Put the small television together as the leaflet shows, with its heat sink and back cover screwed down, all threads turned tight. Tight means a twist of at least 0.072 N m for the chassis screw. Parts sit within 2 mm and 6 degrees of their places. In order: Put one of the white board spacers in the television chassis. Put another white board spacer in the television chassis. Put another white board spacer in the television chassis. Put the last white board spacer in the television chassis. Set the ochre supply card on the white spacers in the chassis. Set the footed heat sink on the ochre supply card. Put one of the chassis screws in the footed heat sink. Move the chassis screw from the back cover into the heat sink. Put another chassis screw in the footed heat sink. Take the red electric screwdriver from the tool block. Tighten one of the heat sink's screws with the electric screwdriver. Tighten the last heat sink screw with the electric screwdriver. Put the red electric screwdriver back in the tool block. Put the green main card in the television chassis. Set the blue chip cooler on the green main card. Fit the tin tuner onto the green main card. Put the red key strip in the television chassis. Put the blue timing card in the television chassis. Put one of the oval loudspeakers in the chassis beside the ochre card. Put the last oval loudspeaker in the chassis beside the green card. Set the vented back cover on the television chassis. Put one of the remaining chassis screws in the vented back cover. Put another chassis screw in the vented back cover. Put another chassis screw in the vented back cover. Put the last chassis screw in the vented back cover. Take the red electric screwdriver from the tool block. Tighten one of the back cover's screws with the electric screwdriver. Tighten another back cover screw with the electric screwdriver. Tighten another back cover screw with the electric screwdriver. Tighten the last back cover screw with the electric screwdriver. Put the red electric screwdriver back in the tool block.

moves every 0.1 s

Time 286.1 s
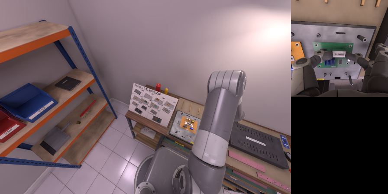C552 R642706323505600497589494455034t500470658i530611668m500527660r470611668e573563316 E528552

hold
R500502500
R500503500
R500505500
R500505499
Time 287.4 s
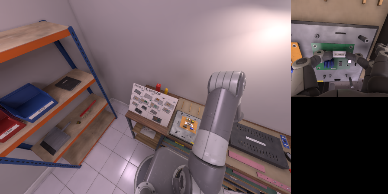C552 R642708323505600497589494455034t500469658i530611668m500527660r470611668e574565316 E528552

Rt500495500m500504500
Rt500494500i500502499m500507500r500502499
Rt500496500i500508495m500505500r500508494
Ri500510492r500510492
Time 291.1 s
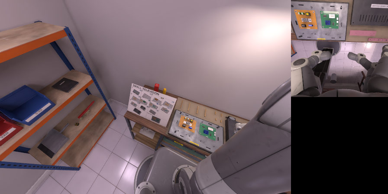C552 R639639290500600500589500454047t500464657i530624657m500534661r470625657e555524264 E528552

R501500499 B494500468
B493500462
B492500455
B491500449
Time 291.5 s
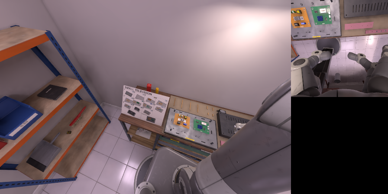C552 R639639289500600500589500454047t500464657i530624657m500534661r470625657e555524263 E528552

B490501444
R500500499 B490501439
B489501435
B488501431
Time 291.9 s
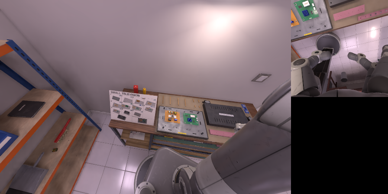C552 R639639289500600500589500454047t500464657i530624657m500534661r470625657e555524263 E528552

B487501427
B487501424
B487501422
B486501420
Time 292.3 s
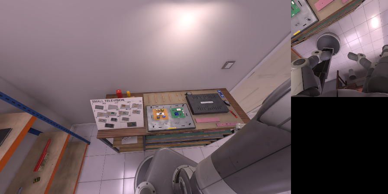C552 R639639289500600500589500454047t500464657i530624657m500534661r470625657e555525264 E528552

B486501418
R500499499 B486501417
Re499500503 B486501418
B486501419
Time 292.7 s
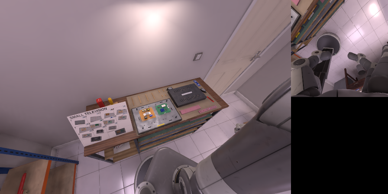C552 R639639289500600500589500454047t500464657i530624657m500534661r470625657e554525265 E528552

B486501420
B486501421
B487501423
B487501427
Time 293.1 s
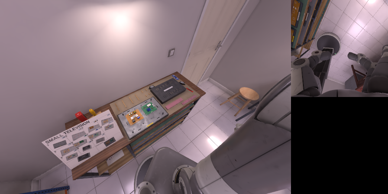C552 R639639289500600500589500454047t500464657i530624657m500534661r470625657e554525265 E528552

B488501431
R499500500 B489501434
B490501438
B490501443
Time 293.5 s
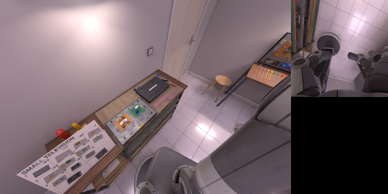C552 R639639289500600500589500454047t500464657i530624657m500534661r470625657e554525265 E528552

B491501449
B492501455
R500500501 B493501461
B494501468
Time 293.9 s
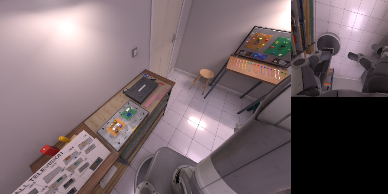C552 R639639289500600500589500454047t500464657i530624657m500534661r470625657e554525265 E528552

B496501474
B497501480
R500500501 B498501487
R499500501 B499501494
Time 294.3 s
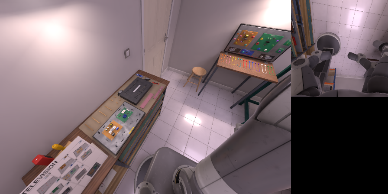C552 R639639289500600500589500454047t500464657i530624657m500534661r470625657e554525265 E528552

B503501499
B510501500
B518501499
B526500497
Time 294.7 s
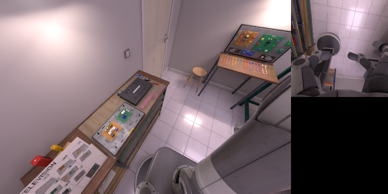C552 R639639290500600500589500454047t500464657i530624657m500534661r470625657e554525265 E528552

B534500495
B541500495
B547500496
B553500496
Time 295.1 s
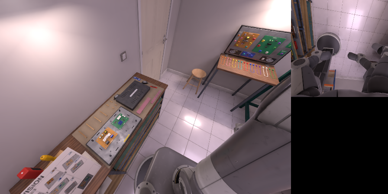C552 R639639290500600500589500454047t500464657i530624657m500534661r470625657e554525265 E528552

B558500497
B562499497
B565499497
B568499499
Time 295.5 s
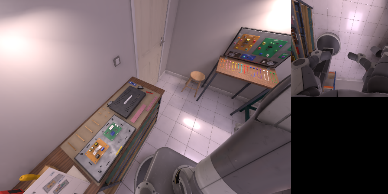C552 R639639290500600500589500454047t500464657i530624657m500534661r470625657e554525265 E528552

B569499500
B570499500
B569499501
B567500501
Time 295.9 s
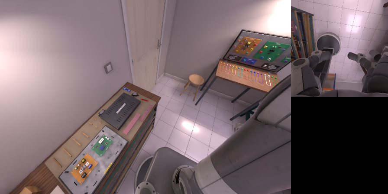C552 R639639290500600500589500454047t500464657i530624657m500534661r470625657e554525265 E528552

B564500502
B561500501
B556500500
B551500500
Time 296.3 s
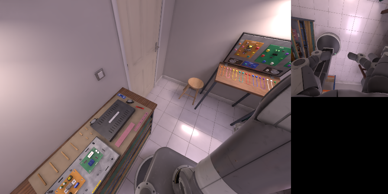C552 R639639289500600500589500454047t500464657i530624657m500534661r470625657e554525264 E528552

B545500501
B538500501
B531500500
B523500500
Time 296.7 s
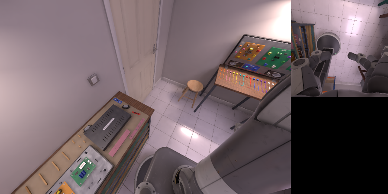C552 R639639289500600500589500454047t500464657i530624657m500534661r470625657e554525264 E528552

B515500500
B507500501
B502500503
B501500509
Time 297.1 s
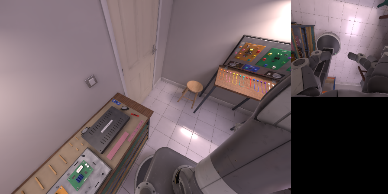C552 R639639290500600500589500454047t500464657i530624657m500534661r470625657e554525265 E528552

B501500516
B502500523
B503500529
B504500535
